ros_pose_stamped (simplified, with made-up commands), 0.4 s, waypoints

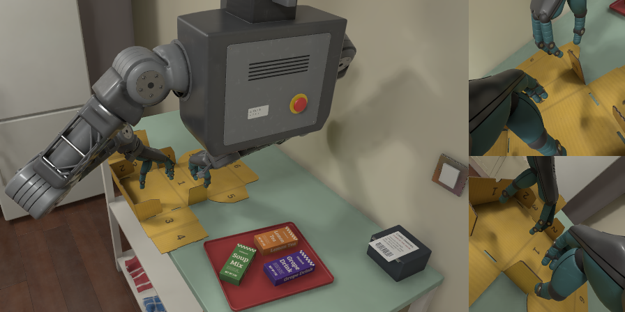R 226 26 98, 17 -15 -97, 97 21 14, 32, tips 15 23 124, 21 70 126, 4 71 125, -12 71 121. L 317 143 75, 0 -1 -100, -10 99 -1, 85, tips 15 4 125, 21 -96 125, 3 -97 125, -13 -97 122. Base. Camera -738 481 865, 73 -43 -53, -48 -87 5
right_pose: {position: {x: 0.2263, y: 0.0264, z: 0.0981}, orientation: {x: 0.630, y: 0.768, z: -0.005, w: 0.115}}
right_gripper: {position: 0.0317}
right_thumb: {thumb_x: 0.0151, thumb_y: 0.0235, thumb_z: 0.1245}
right_index: {index_x: 0.0207, index_y: 0.0697, index_z: 0.1258}
right_middle: {middle_x: 0.0041, middle_y: 0.0706, middle_z: 0.1251}
right_ring: {ring_x: -0.0124, ring_y: 0.0712, ring_z: 0.1214}
left_pose: {position: {x: 0.3168, y: 0.1434, z: 0.0746}, orientation: {x: -0.050, y: 0.999, z: -0.007, w: 0.001}}
left_gripper: {position: 0.0852}
left_thumb: {thumb_x: 0.0149, thumb_y: 0.0036, thumb_z: 0.1247}
left_index: {index_x: 0.0207, index_y: -0.0962, index_z: 0.1253}
left_middle: {middle_x: 0.0035, middle_y: -0.0971, middle_z: 0.1250}
left_ring: {ring_x: -0.0125, ring_y: -0.0970, ring_z: 0.1220}
base: {forward: 0.0000, left: 0.0000, turn_left: 0.000}

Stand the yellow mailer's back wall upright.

right_pose: {position: {x: 0.2347, y: 0.0261, z: 0.0710}, orientation: {x: 0.630, y: 0.768, z: -0.005, w: 0.115}}
right_gripper: {position: 0.0305}
right_thumb: {thumb_x: 0.0152, thumb_y: 0.0259, thumb_z: 0.1244}
right_index: {index_x: 0.0207, index_y: 0.0663, index_z: 0.1258}
right_middle: {middle_x: 0.0041, middle_y: 0.0681, middle_z: 0.1251}
right_ring: {ring_x: -0.0125, ring_y: 0.0687, ring_z: 0.1214}
left_pose: {position: {x: 0.3040, y: 0.1394, z: 0.0179}, orientation: {x: -0.050, y: 0.999, z: -0.007, w: 0.002}}
left_thumb: {thumb_x: 0.0149, thumb_y: 0.0035, thumb_z: 0.1247}
left_index: {index_x: 0.0207, index_y: -0.0964, index_z: 0.1253}
left_middle: {middle_x: 0.0035, middle_y: -0.0973, middle_z: 0.1250}
left_ring: {ring_x: -0.0125, ring_y: -0.0972, ring_z: 0.1220}
